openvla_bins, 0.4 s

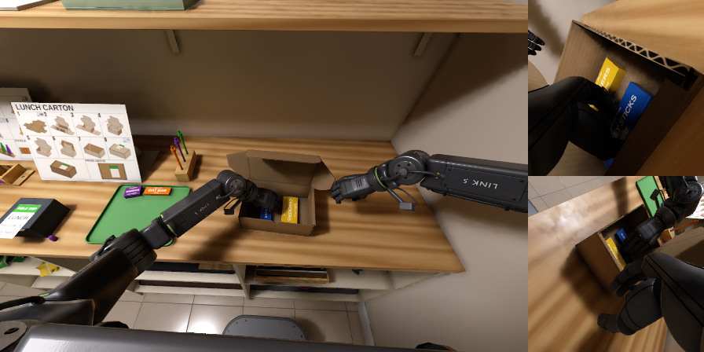R 252 72 591, 15 41 90, -99 8 13, 32, tips 12 17 104, 18 62 106, 4 62 106, -10 62 102, -23 64 92. L 10 113 706, 9 35 93, -96 -21 17, 36, tips 13 -14 105, 18 -64 105, 4 -61 105, -10 -57 102, -23 -59 92. Base. Head 3 50. Camera 632, 0 -64 -77

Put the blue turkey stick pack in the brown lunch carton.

128 128 128 128 128 128 101 128 128 128 128 128 128 128 128 128 128 128 128 128 128 128 128 128 128 128 128 128 138 128 139 129 128 121 129 128 122 129 128 125 128 128 125 128 128 128 128 128 128
